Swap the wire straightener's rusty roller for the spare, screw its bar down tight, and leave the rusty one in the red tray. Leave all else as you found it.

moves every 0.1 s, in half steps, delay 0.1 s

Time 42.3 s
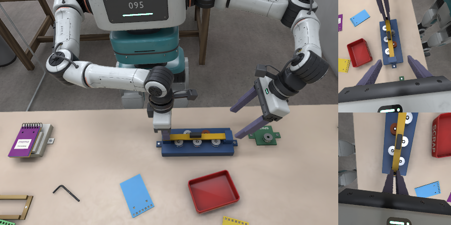C554 R490666345500600500510500401009e420607372 L546653348453588501502500600090e600602419

R500500500500394500500
R500500500500392500500
R500500500500392500500
R500500500500394500500
R500500498500394500500
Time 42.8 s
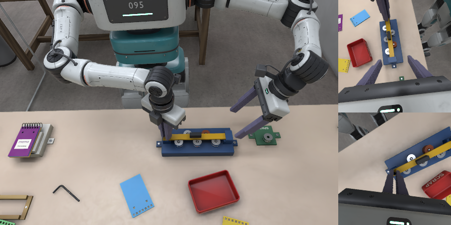C554 R490666345500600500590500457009e419604371 L546653348453588501502500600090e600602419

R500500498500392500500
R500500498500392500500
R500500498500392500500
R500500498500392500500
R500500498500394500500
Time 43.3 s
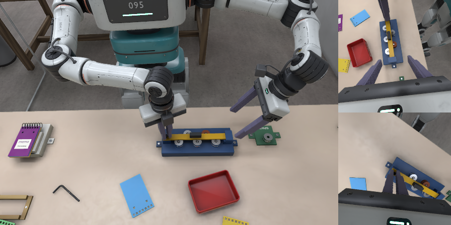C554 R490666345500600500584499555009e419602371 L546653348453588501502500600090e600602419

R500500498498394500500
R500500498498392500500
R500500500500392500500
R500500500498392500500
R502500500498392500500
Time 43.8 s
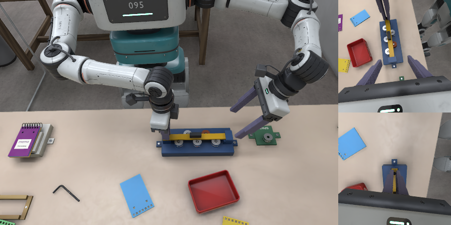C554 R490666345500600500496500600009e419601371 L546653348453588501502500600090e600602419

R500500500500392500500
R500500500500392500500
R500500500500394500500
R500500500500394500500
R500500500500392500500
